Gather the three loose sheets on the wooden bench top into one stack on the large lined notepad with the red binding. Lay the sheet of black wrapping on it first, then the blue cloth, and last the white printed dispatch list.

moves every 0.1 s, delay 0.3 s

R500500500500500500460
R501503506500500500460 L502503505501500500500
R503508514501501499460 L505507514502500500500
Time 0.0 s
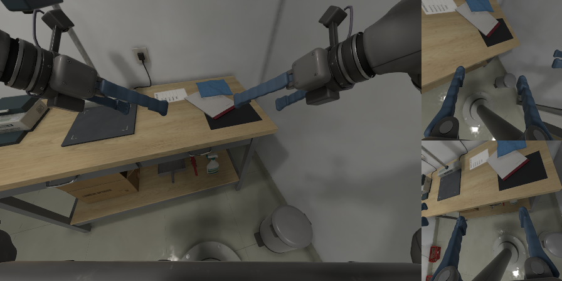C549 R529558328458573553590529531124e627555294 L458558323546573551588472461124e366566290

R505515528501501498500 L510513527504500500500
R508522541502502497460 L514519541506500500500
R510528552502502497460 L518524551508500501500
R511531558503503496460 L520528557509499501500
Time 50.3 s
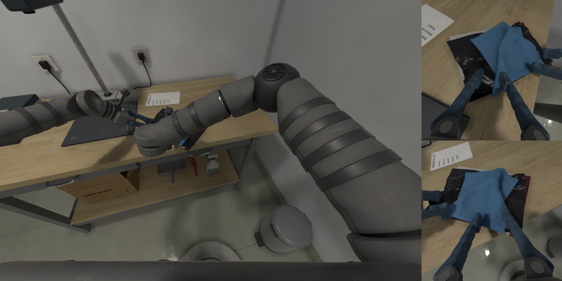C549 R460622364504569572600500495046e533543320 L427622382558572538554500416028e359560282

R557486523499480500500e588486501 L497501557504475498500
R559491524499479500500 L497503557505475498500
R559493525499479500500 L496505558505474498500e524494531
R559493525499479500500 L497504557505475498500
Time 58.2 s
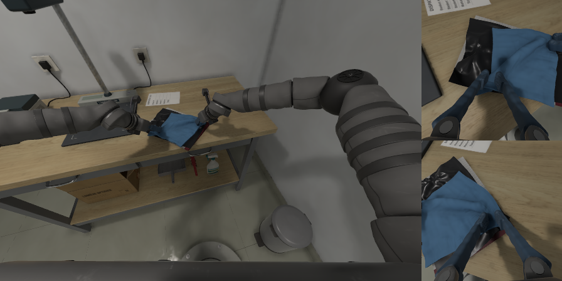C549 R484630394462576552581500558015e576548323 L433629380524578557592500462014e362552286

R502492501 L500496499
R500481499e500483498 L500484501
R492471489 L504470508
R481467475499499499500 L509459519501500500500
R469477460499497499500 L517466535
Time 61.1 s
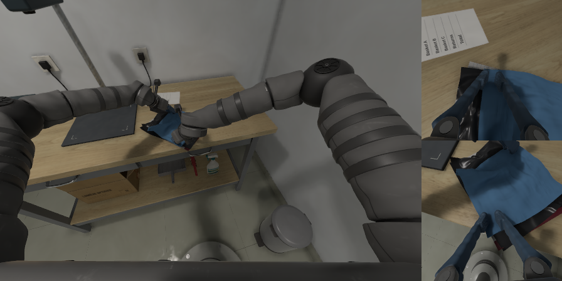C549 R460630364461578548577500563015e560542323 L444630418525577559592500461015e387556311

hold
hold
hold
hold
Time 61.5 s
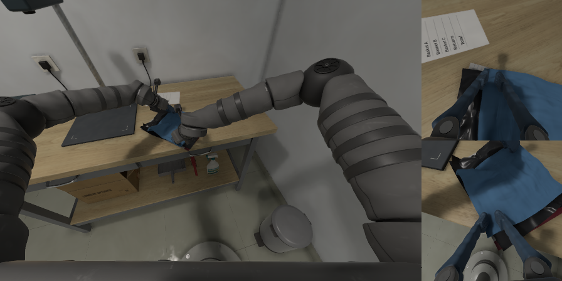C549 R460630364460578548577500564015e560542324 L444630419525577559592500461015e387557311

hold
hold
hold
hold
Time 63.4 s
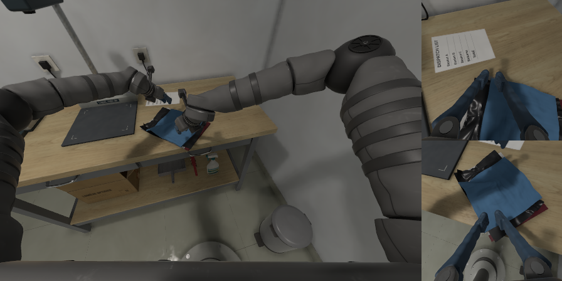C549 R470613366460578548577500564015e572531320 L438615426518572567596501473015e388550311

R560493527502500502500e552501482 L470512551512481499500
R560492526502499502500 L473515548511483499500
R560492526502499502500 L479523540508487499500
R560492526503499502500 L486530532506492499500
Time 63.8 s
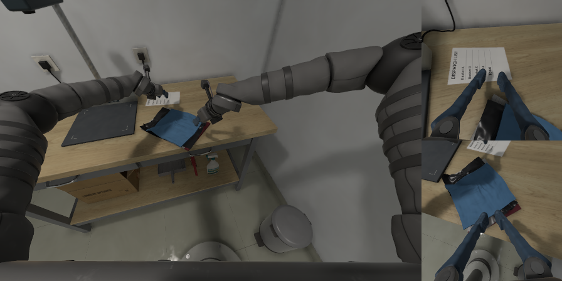C549 R487610373458576550577500564015e586530316 L429617441505563577600501492028e394555314

R557493525e538503479 L493532522
R553493524502500501500e533502480 L497529514502498500500
R544494520502500501500e525502484 L499523508
R534495515e519503488 L499518504
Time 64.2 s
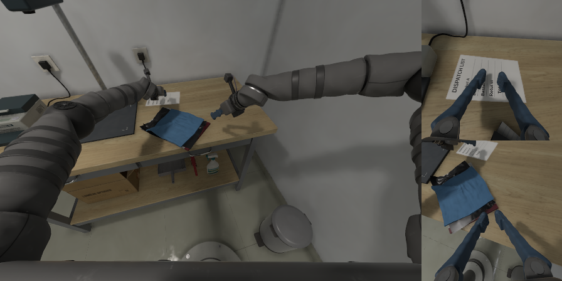C549 R506607382456574551576500565015e602531310 L423624454496557582600500505028e408565320

R520497509e511502493 L499512501
Re505501497
R503500502
hold
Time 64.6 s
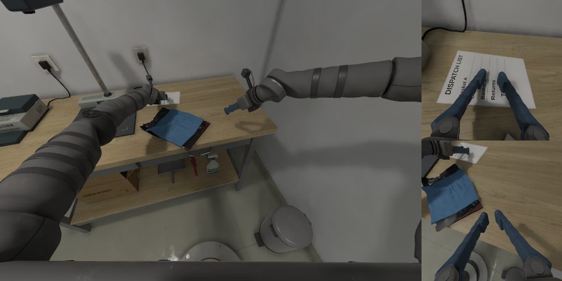C549 R520606388455572553576500565015e611532304 L422632456495556583600500506028e418573322

hold
hold
L500505499499500500493
L500505499499500500490
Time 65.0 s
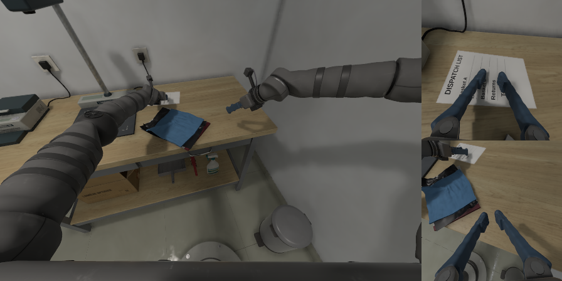C549 R522605388455572553576500565015e612533303 L422632457495555583600500506028e419574322

L500505498499500500490
hold
L500506497500500500490
L499505497500499500491
L499506497499500500491
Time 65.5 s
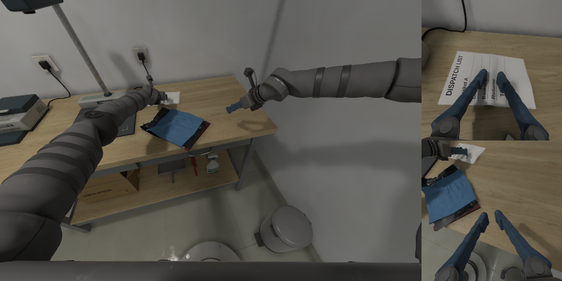C549 R522606388455572553576500565015e612533303 L422632457495556583600500506018e419574322

L500506497499500500492
L500505497499500500495
L500504497
L500495497
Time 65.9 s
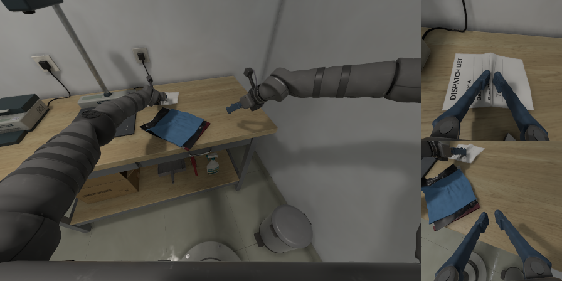C549 R522606388455572553576500565015e612533303 L422632456495555583600500507008e418574322

L500483498
L500464500
L500446501
L502436499
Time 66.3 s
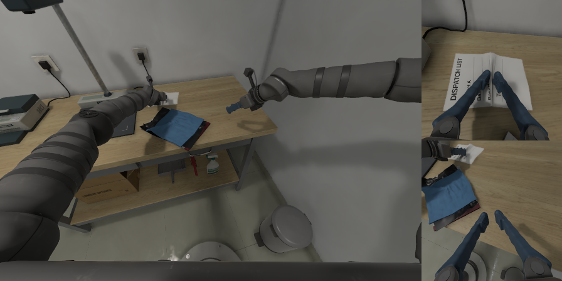C549 R522606388455572553576500565015e612533303 L422632455494556583600500507003e416573321

L503433494499502500500
L510441480498506500500
L517454463497510501500e451458479
L524472448497514501500e443465472
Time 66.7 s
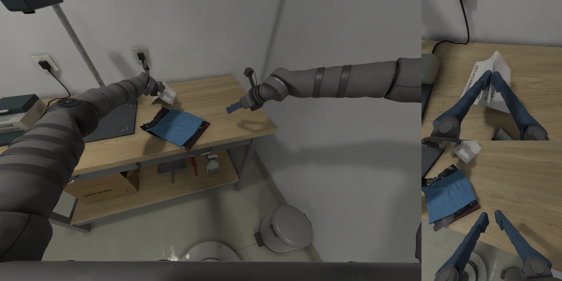C549 R522606388455572553576500565015e612533303 L422615456494556583600500507001e411564321

L528487439496517501500e444473468
L530498434496518500500e449482467
L531502432495518500500
L531503431495518500500
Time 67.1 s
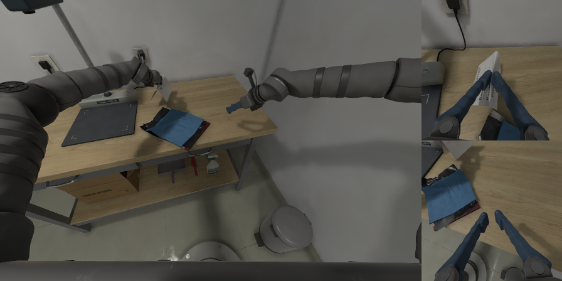C549 R522606388455572553576500565015e612533303 L428600444502558582600501496001e397551316

L531503432495519501500
L531503432495519501500
L531503432495519501500e473493472
L531503433495518500500e476493474
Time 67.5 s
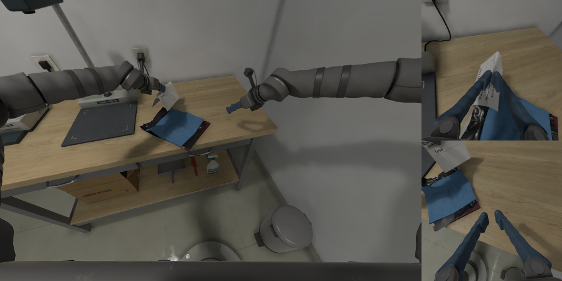C549 R522606388455572553576500565015e612533303 L438600420519561576597502474001e378545303

L529503437496517500500e480494476
L525502447496515500500
L519502460497512500500
L511502476
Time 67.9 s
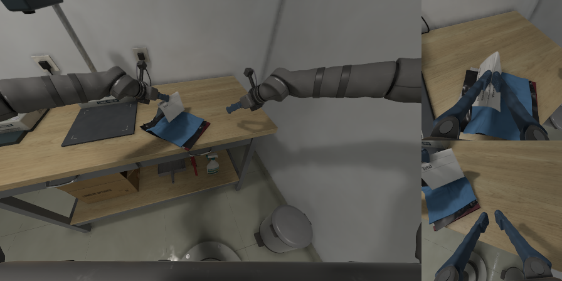C549 R522606388455572553576500565015e612533303 L447601401531565570591501458001e371543296

L506502488
hold
hold
hold
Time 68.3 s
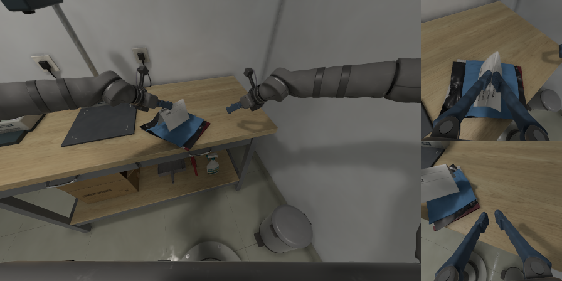C549 R522606388455572553576500565015e612533303 L452601388539566564585500448001e367543291

L500500500
hold
L500501500
L500510500
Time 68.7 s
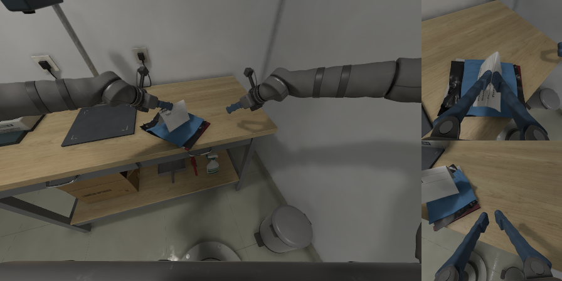C549 R522606388455572553576500565015e612533303 L453601388539567563585500447001e367543291

L500521500
L500534500
L500543500
L500549500e503522507
L500550500
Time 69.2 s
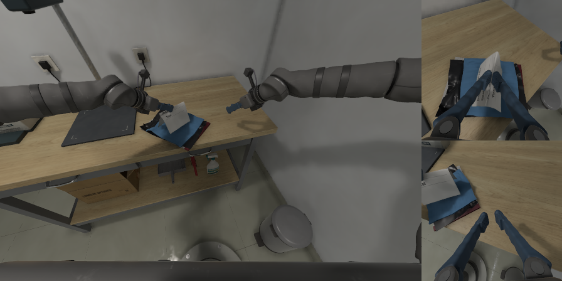C549 R522606388455572553576500565015e612533303 L453605388539567563585500447001e367544291

L500544500
L500536500
L500527500
L500521500
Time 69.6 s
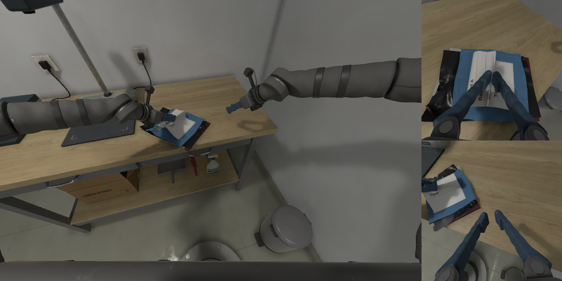C549 R522606388455572553576500565015e612533303 L453622388539567563585500447001e368553293

L500513499
L500507499
hold
hold
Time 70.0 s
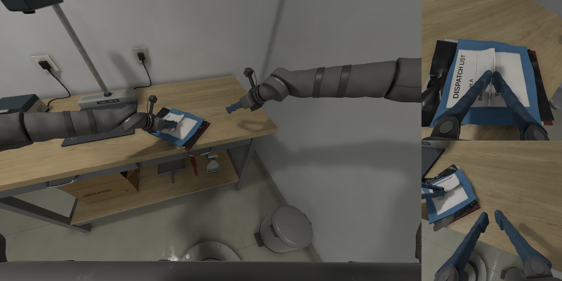C549 R522606388455572553576500565015e612533303 L453629388539567563585500447001e368557294

hold
hold
hold
L500500500500500500500
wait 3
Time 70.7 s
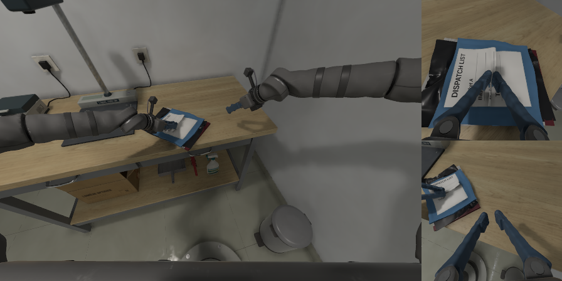C549 R522606388455572553576500565015e612533303 L453630388540566564585500447001e368558294

L500500500
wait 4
L500501500500500500516
L500503499
L500504499499500500500
hold
hold
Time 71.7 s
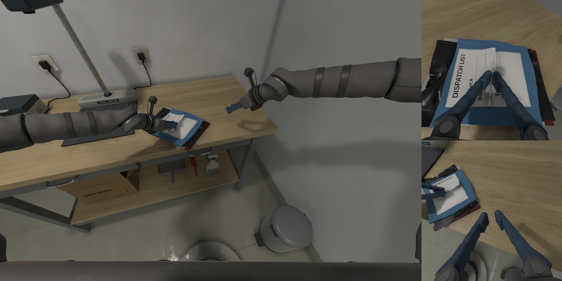C549 R522606388455572553576500565015e612533303 L453629388539566564585500447001e368558294

hold
L499504499500500501515
L499504498
L498504498
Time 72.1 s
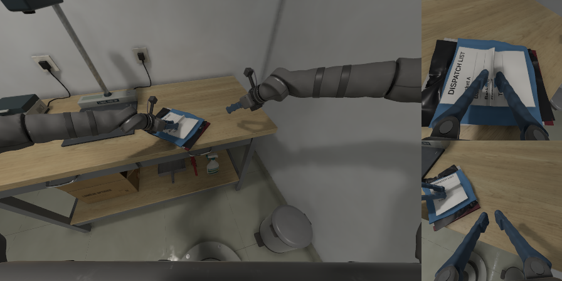C549 R522606388455572553576500565015e612533303 L453629388540566563585500447017e368558294

L497504497499500500500
L497498497
L498489497
L496476493500499500540
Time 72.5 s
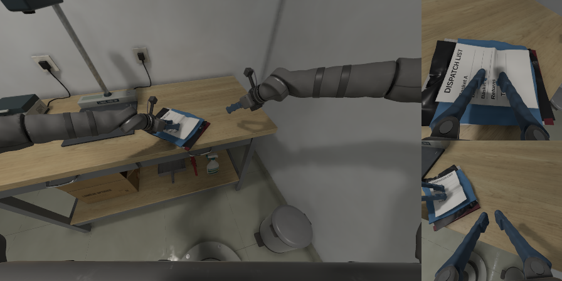C549 R522606388455572553576500565015e612533303 L453629388539566564585501447031e368558294

L491462485502499499540
L483463472504498498540e474489464
L473476459506497496540e467500449
L468493452506497496540
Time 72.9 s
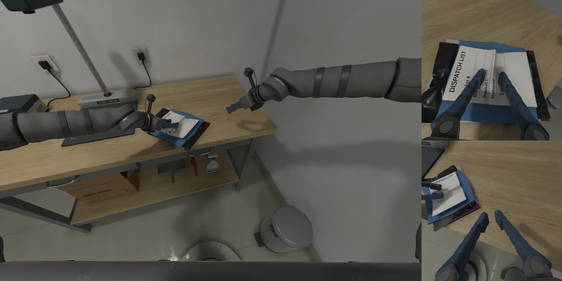C549 R522606388455572553576500565015e612533303 L451625386539567564585500447032e367556292

L467505452506497496540
L474512460505498497534
L482518472
L490522484
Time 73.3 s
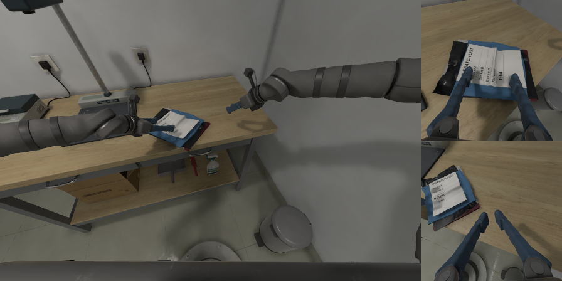C549 R522606388455572553576500565015e612533303 L443618373539561569587500450103e357555279

L495525493501500499500
L498526497
L499525499e502517500
L500519500e501518499
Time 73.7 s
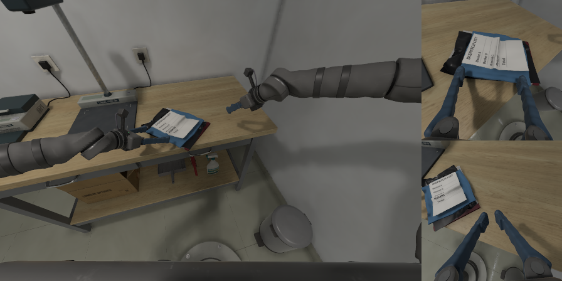C549 R522606388455572553576500565015e612533303 L437623364540558571587500451123e351560266

L500512500e501514499
L500505500
hold
hold
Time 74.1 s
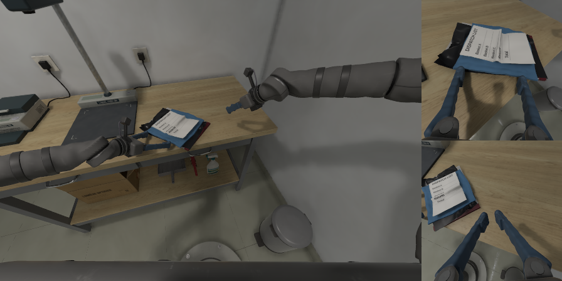C549 R522606388455572553576500565015e612533303 L437631364540557572587500451123e352566265

hold
L502500505
L505500509
L507500513
L508500515
L509500519500501500500
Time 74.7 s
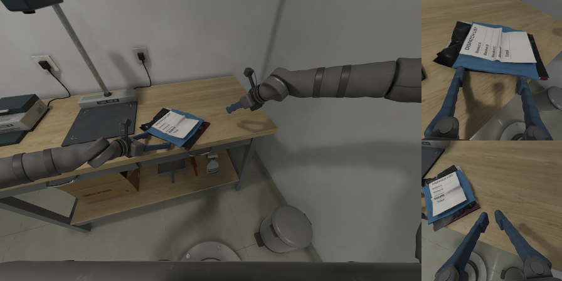C549 R522606388455572553576500565015e612533303 L437632364540557572587500451123e352567265

L512500524500502500500
L514500531500504500500
L517500536500505500500
L519500540500506500500
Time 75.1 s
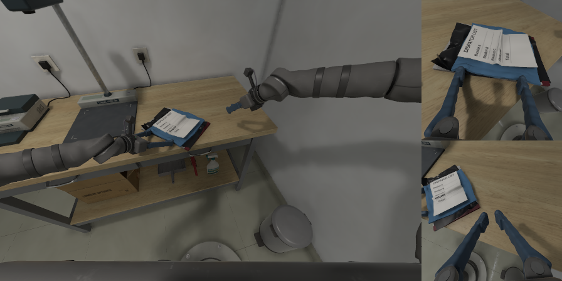C549 R522606388455572553576500565015e612533303 L439632369540557572587500451123e354568270

L520500541500506500500e522493539
L520500541500506500500e525490539
L521500540500505500500e527487539
L521501540500505500500
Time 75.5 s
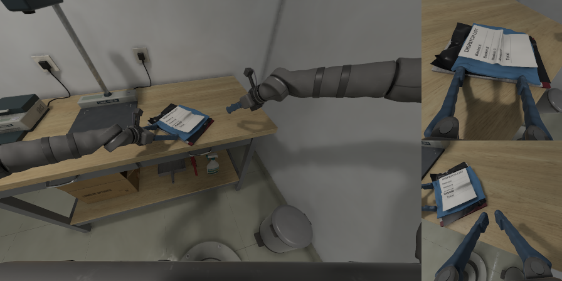C549 R522606388455572553576500565015e612533303 L445632381545557569584500446124e361567283

L522501540501505501500
L523501539501506501500
L524501538500506501500
L524502534500505500500e553455544
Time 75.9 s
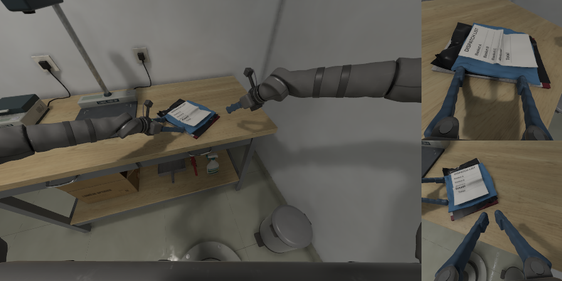C549 R522605388455572553576500565015e612533303 L451632393549558566581499441124e367563292

L520501531500504500500e565444543
L516500530500503500500e568448538
L516498532501504501500e562468531
L500501500500501500500
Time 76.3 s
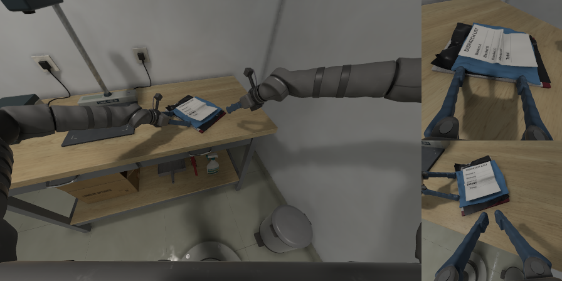C549 R522606388455572553576500565015e612533303 L459632404553557562576500435124e380554306

hold
hold
L501500499
hold
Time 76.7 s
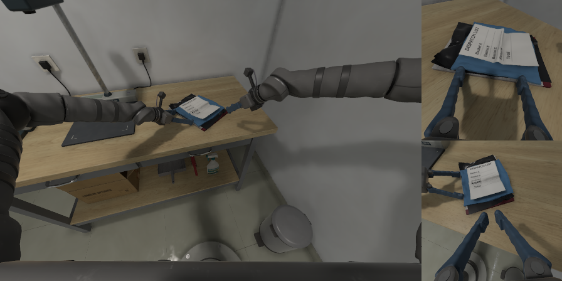C549 R522605388455572553576500565015e612533303 L461632407553558562576500435123e386550309

hold
hold
hold
hold
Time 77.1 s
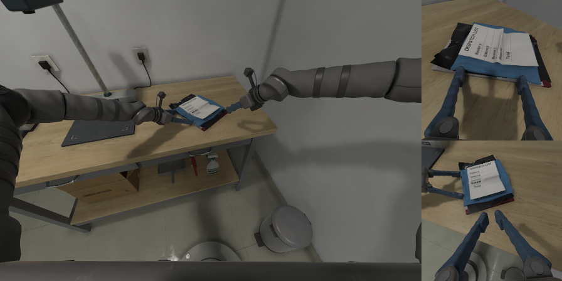C549 R522606388455572553576500565015e612533303 L461632407554558561575500434123e387548310

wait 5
Le494509497
Le490516495
Le486525492
Le482534489
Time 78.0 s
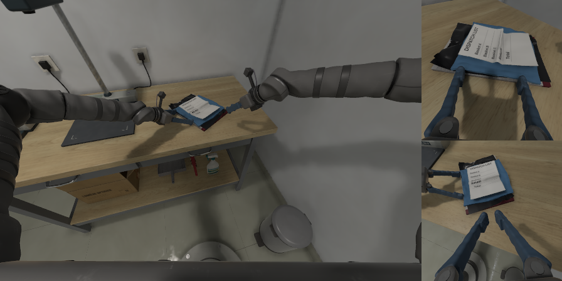C549 R522606388455572553576500565015e612533303 L461632407554558561575500434123e387548310

Le478544485
Le478548484
L497497499e485533487
L498488498
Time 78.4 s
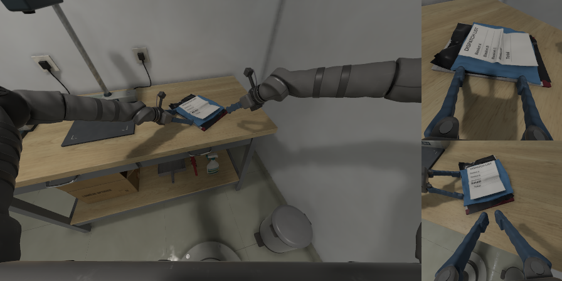C549 R522606388455572553576500565015e612533303 L462632407554557562575500434123e386550309

L497479497
L496474496
L496477496
L498485497498499501500
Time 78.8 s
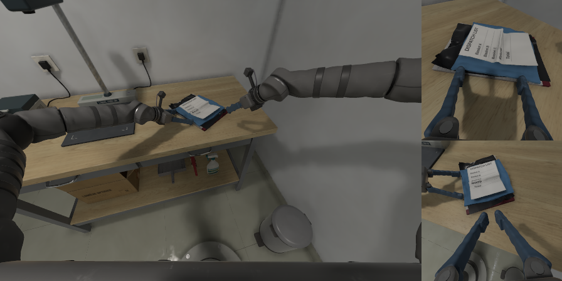C549 R522606388455572553576500565015e612533303 L461631407554558561575500434123e380562305

L500494499496499503500e502495502
L502499501494499505500
L503502502492499506500
L503502502491499507500
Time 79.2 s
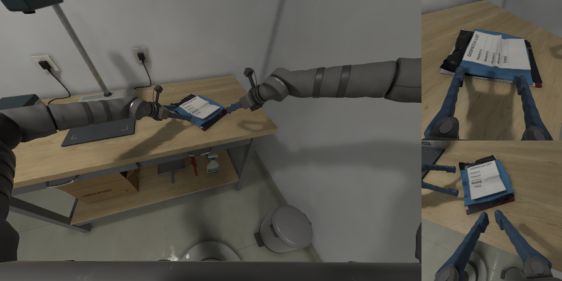C549 R522606388455572553576500565015e612533303 L460624406554558561576500434123e377559303

L503503502491498508500
L502503502491498508500
L502504501492498507500
L501505501492499507500
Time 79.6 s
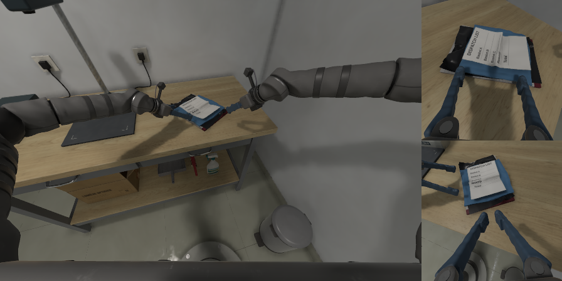C549 R522606388455572553576500565015e612533303 L461624406549566557576499435123e380556305

L501508501494499505500
L501512501
L501516500498500502500
L500519500
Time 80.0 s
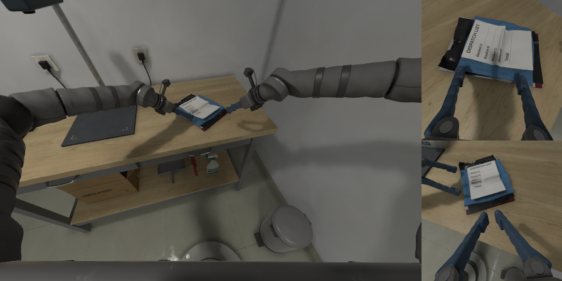C549 R522606388455572553576500565015e612533303 L462625406542575551578499437123e385553309

L500516500
L500511500
hold
hold
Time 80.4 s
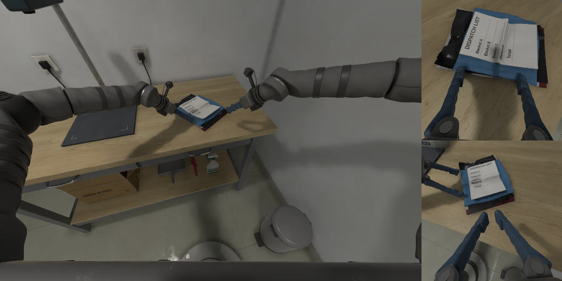C549 R522606388455572553576500565015e612533303 L462629407540578549578500437123e388554311

hold
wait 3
L503500503
L505500507
L508500511
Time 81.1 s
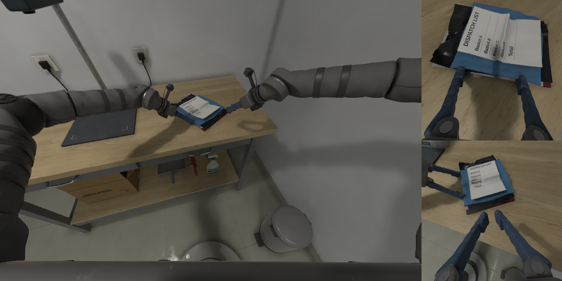C549 R522606388455572553576500565015e612533303 L462632407540578549578500437123e388555311

L510501514501501499500
L512501517501502499500
L513501519501503499500
L513501520501504499500
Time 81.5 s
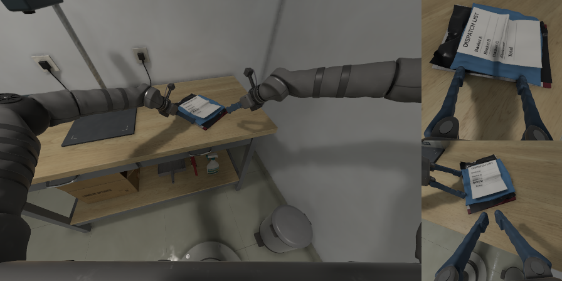C549 R522606388455572553576500565015e612533303 L463632409540578549578500437124e390556312

L514501521501504499500
L514501521501504499500
L514501521501504499500
L515501520501504499500
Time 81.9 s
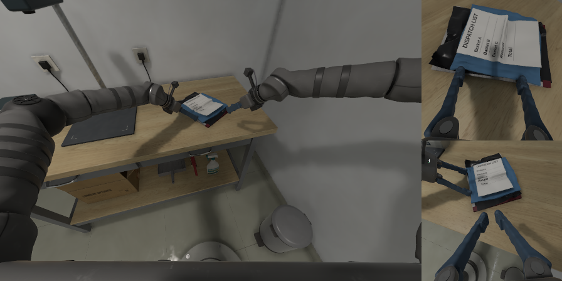C549 R522606388455572553576500565015e612533303 L467632415543577548575499434124e396559316

L515501520502504499500
L515501520502503499500
L514501519501503499500
L513501518501503500500
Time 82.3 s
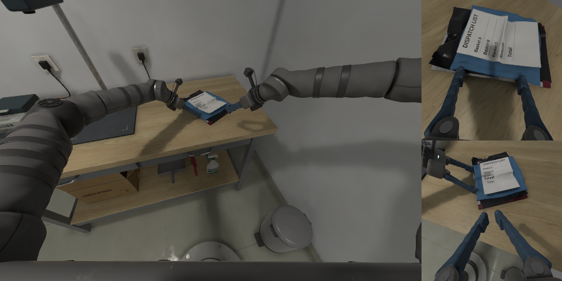C549 R522606388455572553576500565015e612533303 L473632422546576546571499430124e406564320

L512501515501503500500
L511501514
L510501512501502500500
L507501509
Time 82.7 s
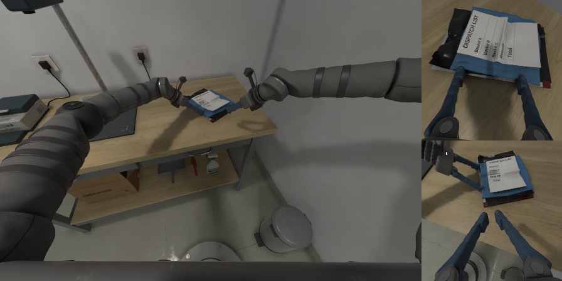C549 R522606388455572553576500565015e612533303 L477632427549575545569499427124e413566322

L504501505501501500500
hold
hold
hold
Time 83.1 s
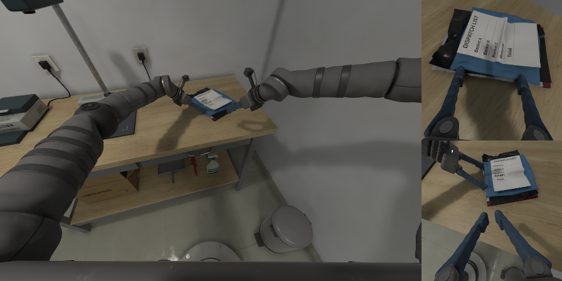C549 R522606388455572553576500565015e612533303 L480632431550574544567499426124e421568323

hold
hold
R508498497500502500540 L496492498
R517495494500504500540 L492483494
R531491488500507500540 L486472489500499500500
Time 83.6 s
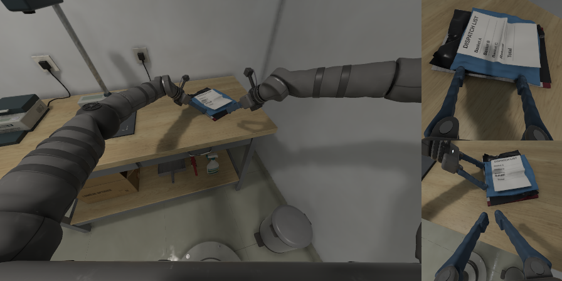C549 R522606388455572553576500565015e612533303 L480632431550574544567499426124e422569324

R541487484500510500540 L481468482500498500500
R550486481500512500540e533493465 L474467474500495500500
R554484479500513500540 L467468465500492500500
R555484479500513500540 L460468458500490500500
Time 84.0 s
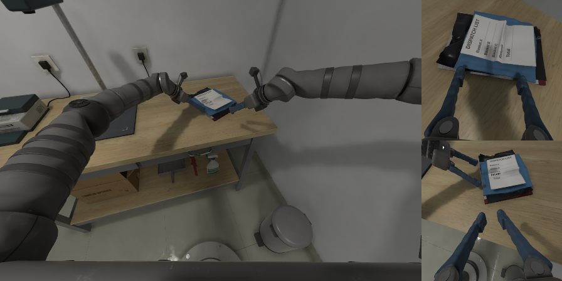C549 R530603385459572556580500560053e618532298 L476625428550574545568500426123e413563322

R552485480499513500540 L457469454499488500500
R543487484499511499540 L456469452499488499500e441461460
R531491487499508499531 L455470451499488499500
R519495493 L455470452499488500500
